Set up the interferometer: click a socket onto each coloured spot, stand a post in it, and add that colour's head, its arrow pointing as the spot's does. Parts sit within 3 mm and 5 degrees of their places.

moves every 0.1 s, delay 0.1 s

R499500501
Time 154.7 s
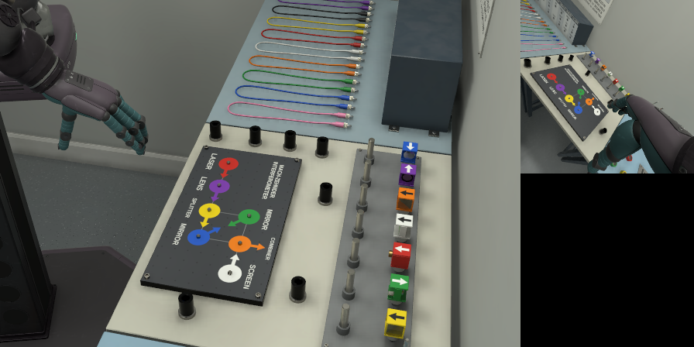C540 R442655460500600500599500510096t515488623i521606624m504606625r487607622l472604602e395557525

hold
Ri501500500r500489501l500498501
R500499500i502500500m501500500r500458494l502476507
Ri502500500m502500500r502437467l506446496
Rm502500500r503450448l507439468
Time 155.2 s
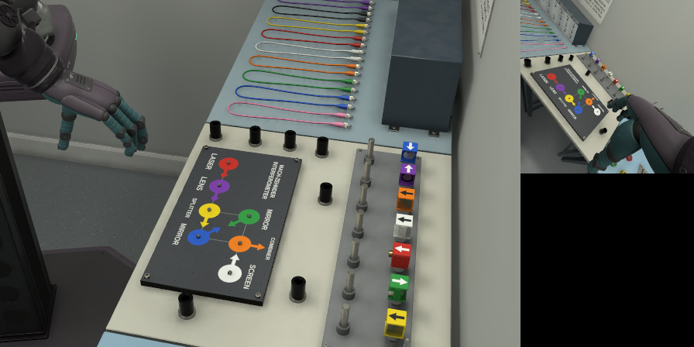C540 R442655460500600500599500510096t515488623i523605624m505606625r488562613l474576609e395557525

Rl505462455
Rl501489465
Rl500500486
Rr500500495l501500495
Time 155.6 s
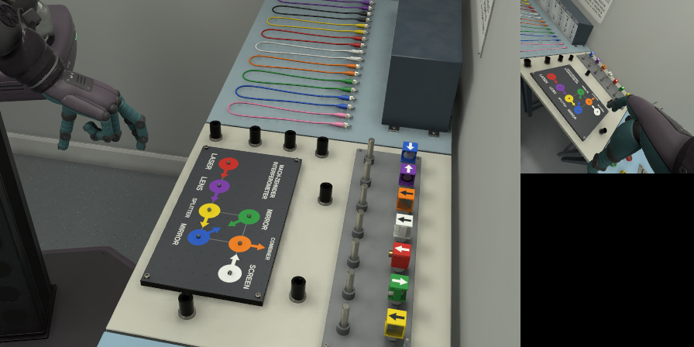C540 R443655460500600500599500510096t515488623i523606624m506606625r490540571l478538563e395557525

Rl501501496 B502496496
Rr500501497l500501497 B507487485
B514474470
B520461456
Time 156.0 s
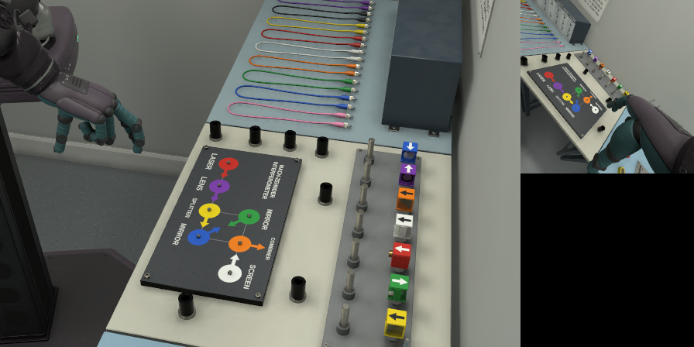C540 R441654453500600500600500506096t515488623i523606624m506606625r490540566l479539560e397557519

B524452447
B526448443
B526449443
B523453447
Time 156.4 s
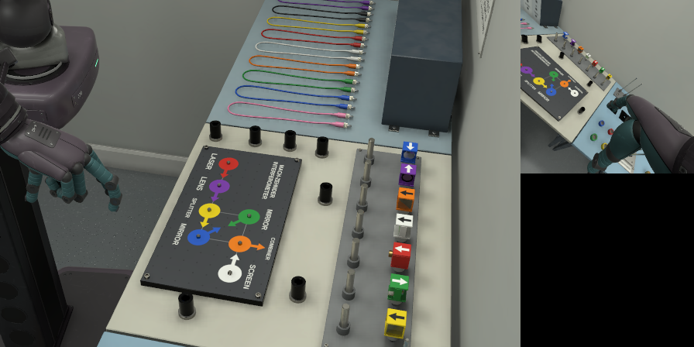C540 R436655419500600500599500489096t515488623i523606624m506606625r490540566l479539560e404557493

B519461455
B515472466
B509484481
hold
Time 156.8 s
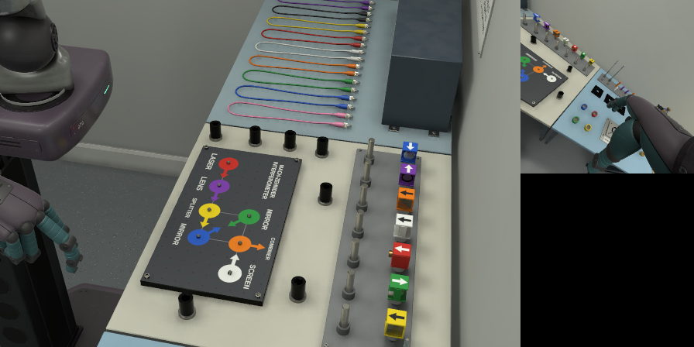C540 R429655399500600501598500478096t515488623i523606624m506606625r490540566l479539560e405556477

hold
hold
hold
hold
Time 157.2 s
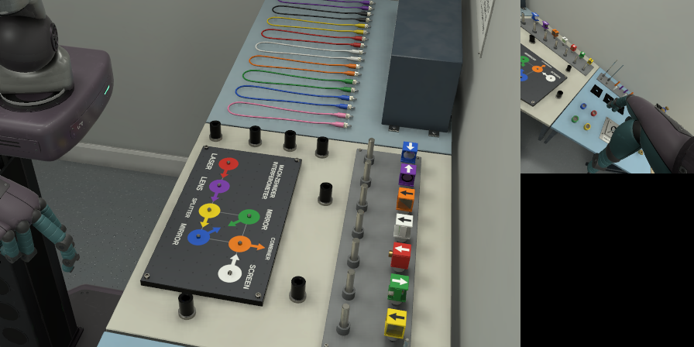C540 R429655401500600500598500478096t515488623i523606624m506606625r490540566l479539560e405557477

R500500500
hold
hold
R510504506500499500500t500510501i500486501m500489500
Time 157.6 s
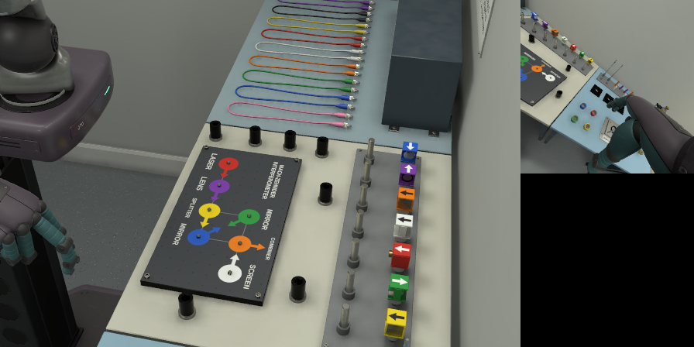C540 R429655400500600500598500478096t515488623i523606624m506606625r490540566l479539560e405557477

R523508511500498500500t500512501i500485501m500488500
R539514518500495500500t500514501i501487500m500488500
R549518523500491500500t500512500i501489500m500488500
R555521526500488499500t500512500i500488500m500488500
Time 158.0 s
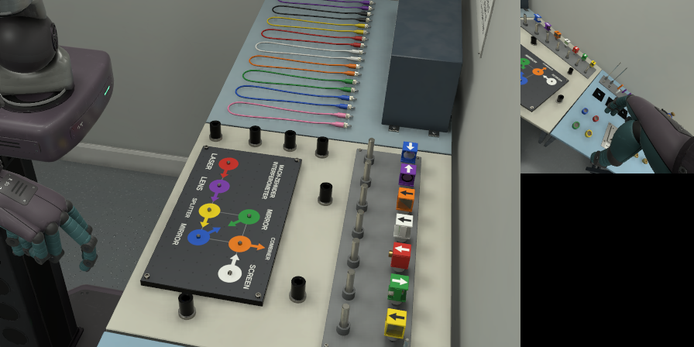C540 R441659405500600500599500484071t515503624i524588625m506591625r490540566l479539560e408557477

R557522527500486499500t500512500i500495500m500488500
R558522527500486499500t500504500i500495500m500495500
R558522527499485499500t500503500m500495500e514508487
R557522527499485499500t500502500i500498500m500498500e515509485
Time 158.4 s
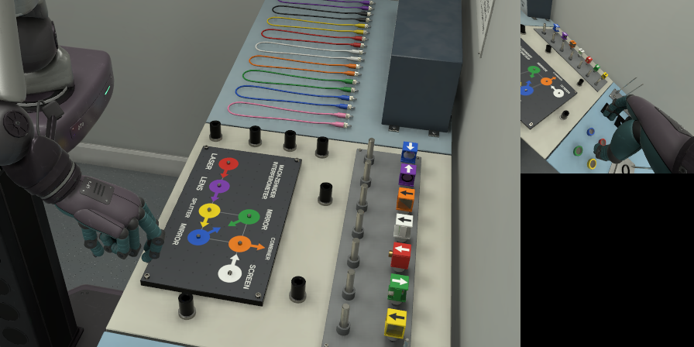C540 R462667415501600500600499502053t515513624i524579626m506581625r490540566l479539560e413559474

R557521527500485499500t501518498i499492499m500491498r500500498l500500498e518511483
R557521527500485499500t500505500i500497500m500497500r500500499l501500500e522513482
R557522526500486499500t500498500i500501500m500501500
R557522526500486499500r500500501l500500501
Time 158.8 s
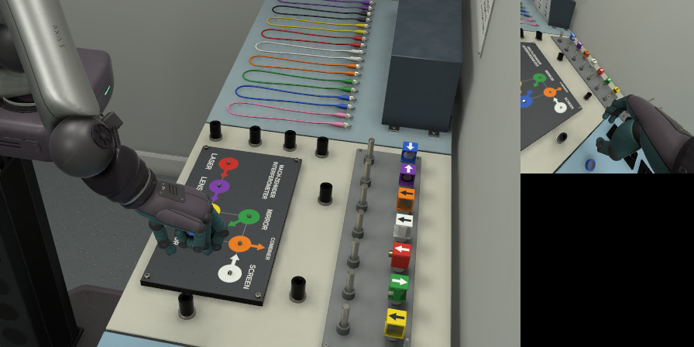C540 R483675424501600500598499520041t515520624i524576625m506576625r490540565l479539559e421563468

R557521526500486499500
R554520525500486499500
R550519524500487498500
R542519521500489499500e525521487
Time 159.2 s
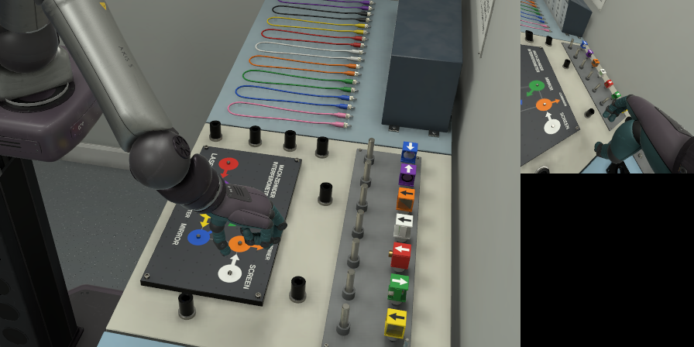C540 R503683433502600501593498537048t515516624i524578625m506578625r490540566l478539560e433570463

R535519517500490499500
R528522513500491499500
R523525511500492499500
R519529510500493499500
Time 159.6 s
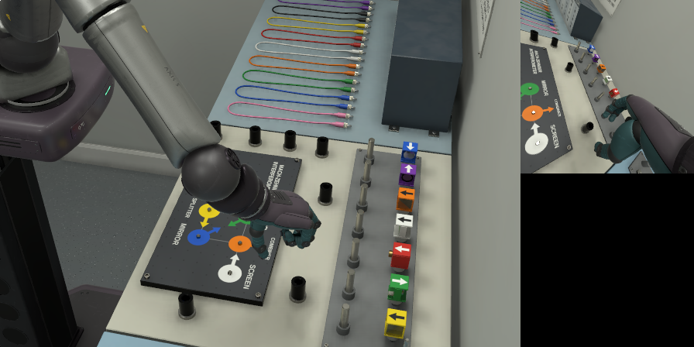C540 R515693439502600502587497549048t515516624i524578625m506578625r490540566l478539560e441578458

R515533508500494499500
R510536506500495499500
R507537504e512528484
R503528502500498500500e507522487
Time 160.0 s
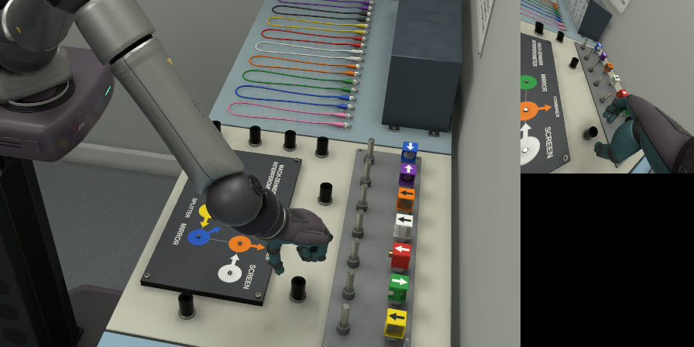C540 R519704441503600502585497553048t515516624i524578625m506578625r490540566l478539560e447588454

R500518501e504514491
R499508500
hold
hold
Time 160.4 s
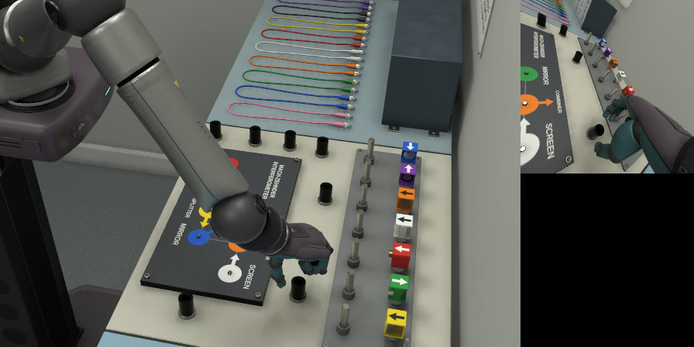C540 R519709441502600502584497554048t515516624i524578625m506578625r490540566l478539560e448591451

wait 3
R499499502
hold
hold
R499499501
hold
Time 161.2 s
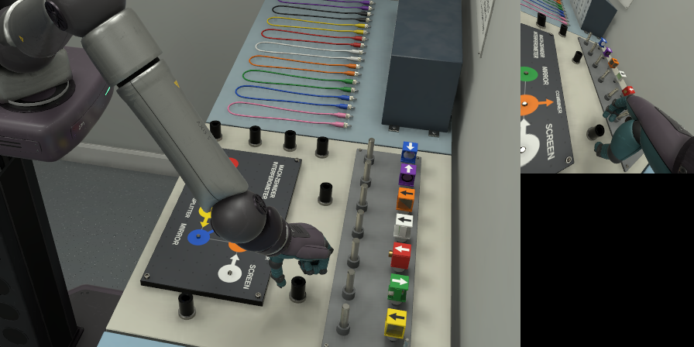C540 R519709441502600502584497554048t515516624i524578625m506578625r490540566l478539560e448591451

hold
R500509502500500499500t500506500i500495500m500495500
R501518503
R501525502i500495500m500495500
R501524501t500504500i500495500m500495500
R500519501t500504500i500495500m500495500
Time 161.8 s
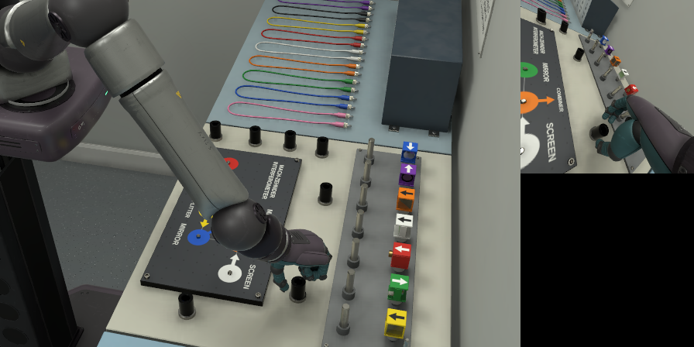C540 R520717442503600502584496554035t515522624i524572625m506572625r490540566l478539560e450597449

R499512501i500495500m500495500
R499506501t500504500i500495500m500495500
Rt500504500i500495500m500495500
Rt500504500i500495500m500495500
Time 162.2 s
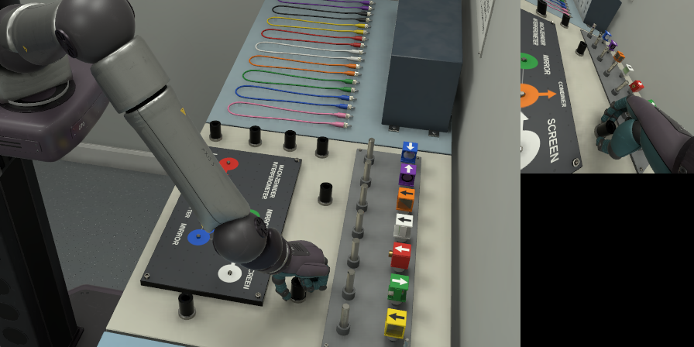C540 R520720442503600502584496554026t515526624i524566625m506566625r490540566l478539560e450599448

Rt500504500i500495500m500495500
Rt500502500i500495500m500495500
Rt500503499i500499499m500499499
Rt500508498i499498499m500498499r500500498l500500499
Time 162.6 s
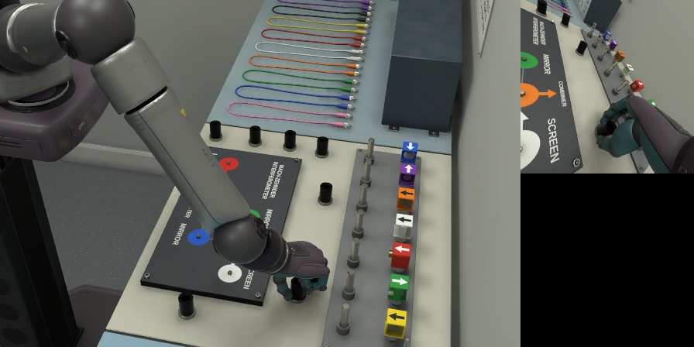C540 R520720442503600502584496554020t515527625i524561626m506562626r490540566l478539560e450599448

Rt501513497i499497499m500497498r500500497l501500497
Rt501512497i499495499m500495498
Rt501512497i499494498m500494498r500500497l501501497
Rt500509497r500500497l501501497
R499498501t500508498i499495498m500495498
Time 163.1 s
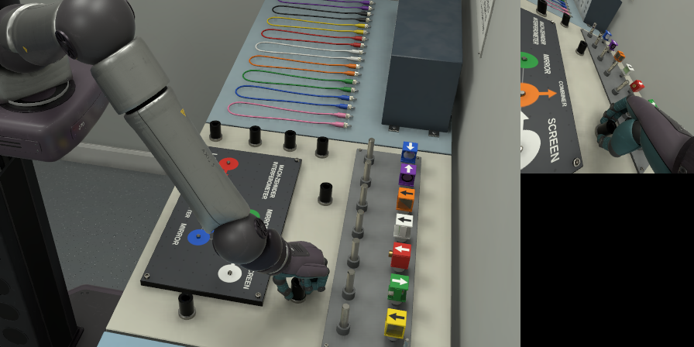C540 R520720442503600502584496554018t516529624i524562625m506563625r490540562l479539556e450599448

R498492501i500496499r500500497l500500498
R495484502l500500498
R486480505m500496499r500500497e487481503
R476480509e480477502
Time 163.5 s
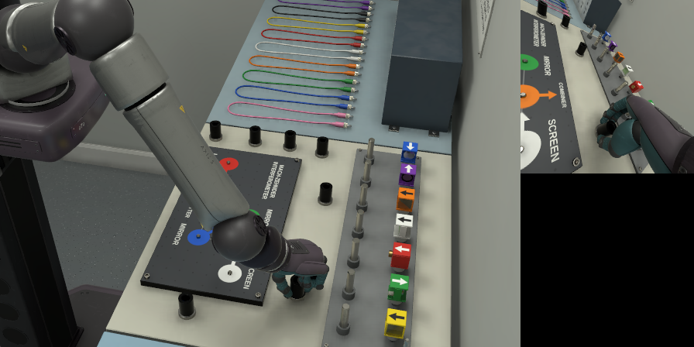C540 R519717442503600502584496554019t515529624i524561625m506562625r491540559l479540553e448595449

R463483513r499501498l500501499e473475500
R454486516e468474500
R448490518t501510498i499495499m500494498l500501499e466476498
R449494519t501511497m500494497r500501499l500501499e466481497
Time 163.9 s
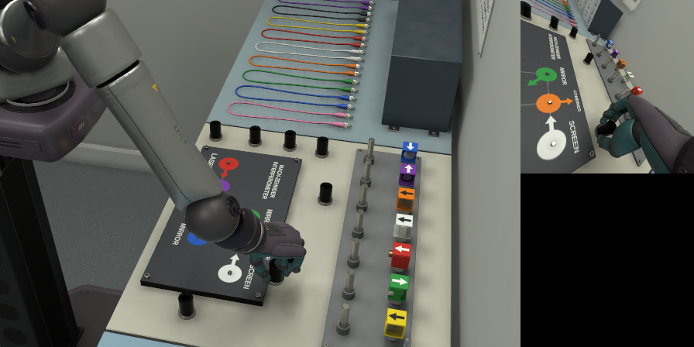C540 R506711447504600502584496554019t515529624i524562625m506563626r490541557l479541552e437586448

R457500516t501512497
R468506512r500502499
R482507507
R491507504
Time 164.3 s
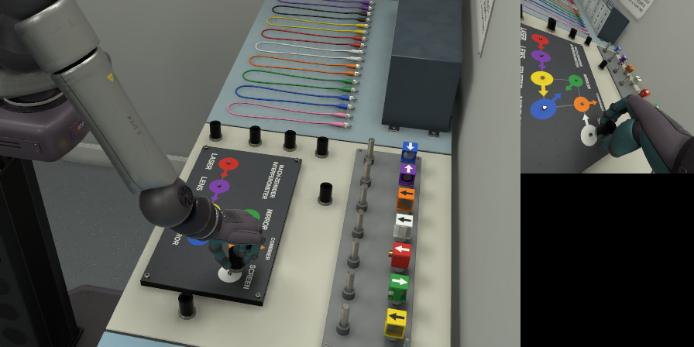C540 R492712452504600502584496554018t516529624i524561626m507562625r490543556l478542551e429584446

hold
R499502501
hold
hold
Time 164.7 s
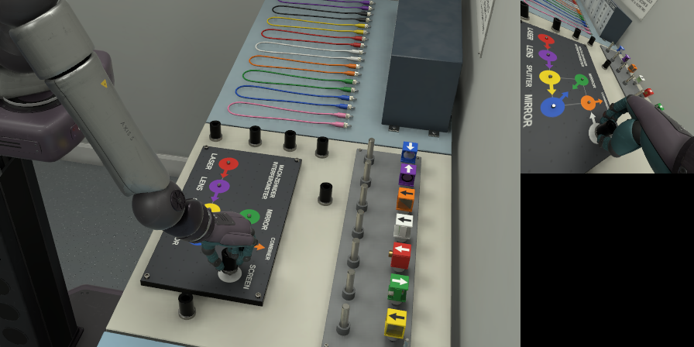C540 R491713452503600502584496554018t516529624i524561626m507563625r490543556l478542551e429585446

R499499500
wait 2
R500501500501500502500
R500504500502500503500
R500506501
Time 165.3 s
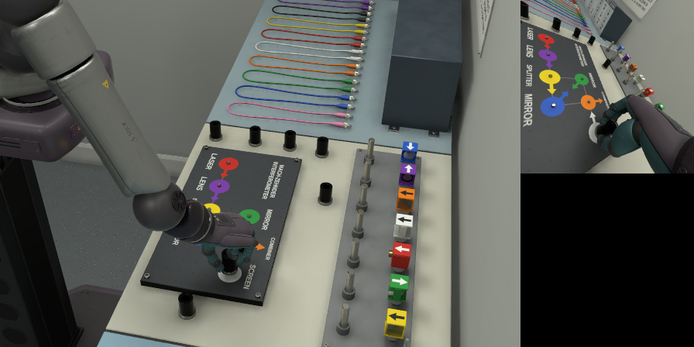C540 R491714452502600503584497554018t516529624i524561626m507563625r490543556l478542551e431585446

R499508501
R499509501
R499510500
R499512500
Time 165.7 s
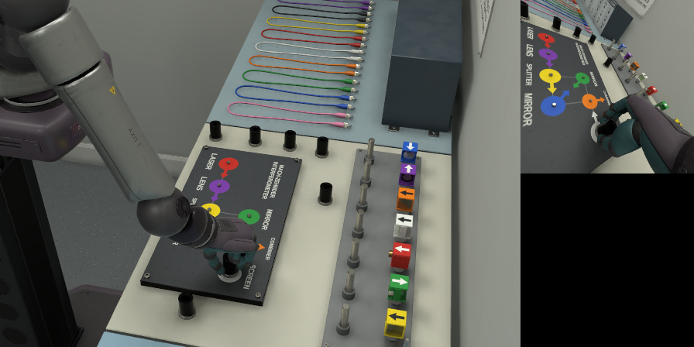C540 R491716452501600504584497554018t516529624i524561626m507562624r490543556l478542551e432587445

R499514500
R498514501
R499513500
R498508500
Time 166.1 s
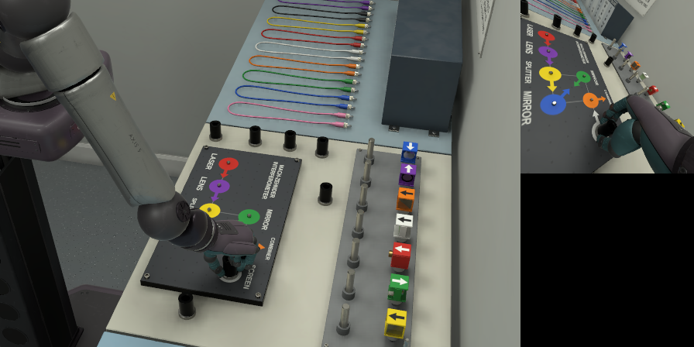C540 R491718452502600504584497554018t516528624i524560625m506561622r490543556l478542551e433588444

R498504500
R498499500
R498495500e498496502
R499495500i499495498
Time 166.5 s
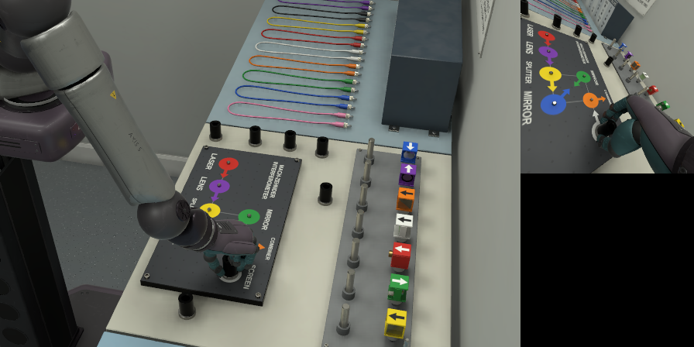C540 R491717452501600504584497554018t516529624i524561626m506562624r490543556l478542551e432587445

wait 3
R499498500t500506499i499497499m500497499
R499499500t500501500i500500501m500499500
Rt500498500i500502500m500502500
R499497501t500496500i500504500m500504500
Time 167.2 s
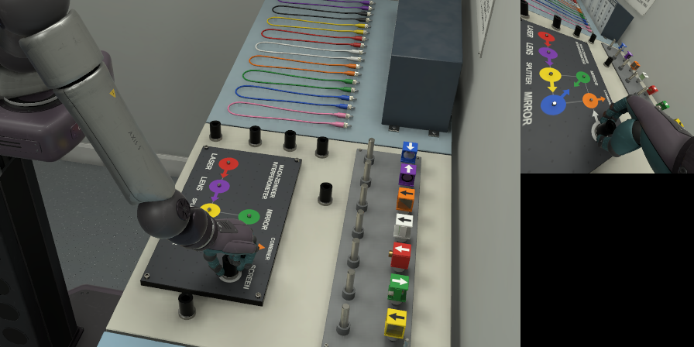C540 R491717452501600504584497554021t517528625i525563626m507564625r490543556l478542551e432587445

R499489501t499490500i500512499m500511500r500499502l500499501
R499479501t499488500i499516499m500514500r500500504l501497503
R499470501i499512500r500499503l500498505
R498467500i499505500r500498506l500499503
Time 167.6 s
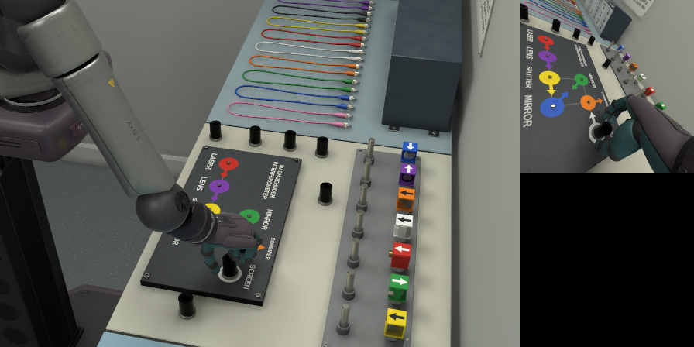C540 R491711452501600504584497554046t515516625i524578625m507577625r490542559l479539554e431582449

R493472495l500500502e490480516
R488480489r500500503l501500502
R480489480499500499500r500500502
R473496473r500500502l500500502
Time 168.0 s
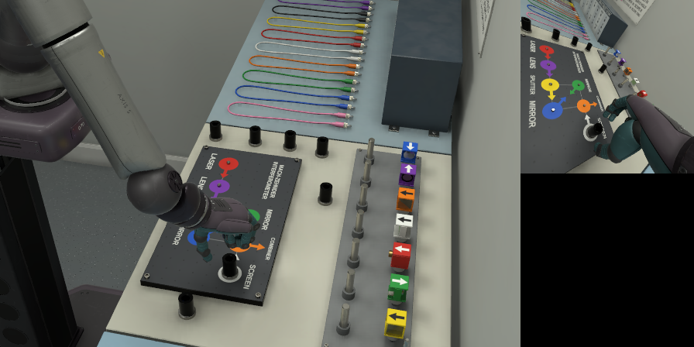C540 R487703448501600503584497554049t515515625i523579625m507579625r490541564l479539557e428576453

R467502466499500499500t500501500l500500502
R465507464499500499500r500500501e481508485
R469512469499500499500l501500502e483511482
R476515477499500499500
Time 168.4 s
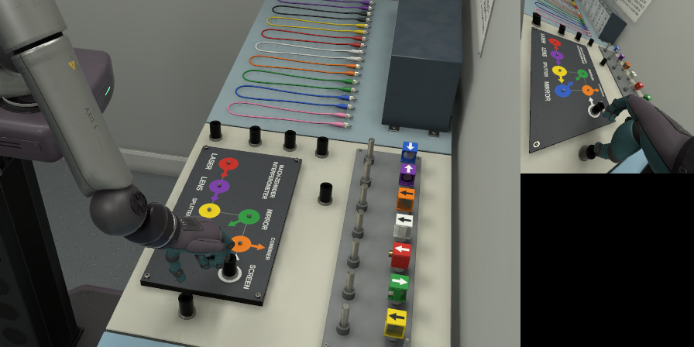C540 R476705436503600502584497554049t515515625i523579625m507579625r490541566l479539559e421578448

R486513487l500500501
R493510494
R498505499
R499503501
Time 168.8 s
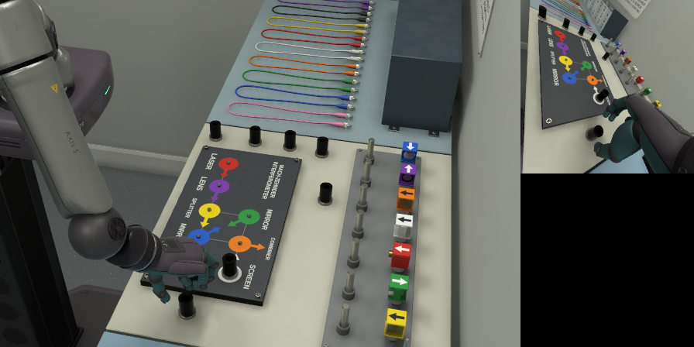C540 R472709432503600502584496554049t515515625i523579625m507579625r490541566l478539560e420582445

hold
hold
hold
R500509502t500505500i500495500m500495500
R501518503
